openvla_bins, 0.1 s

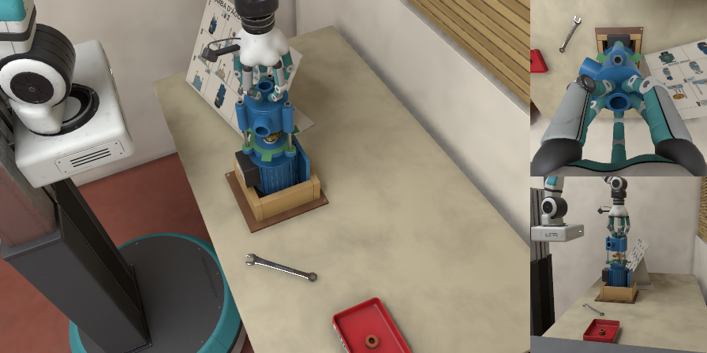R 0 -177 949, 7 63 77, 54 -68 50, 29, tips 0 -22 146, 21 -6 146, 13 18 146, -13 19 146, -21 -7 146. Base. Camera 973, -8 -62 -78

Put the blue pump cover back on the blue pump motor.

129 133 133 128 128 128 23 128 128 128 128 128 128 128 128 128 128 128 128 128 128 128 128 128 128
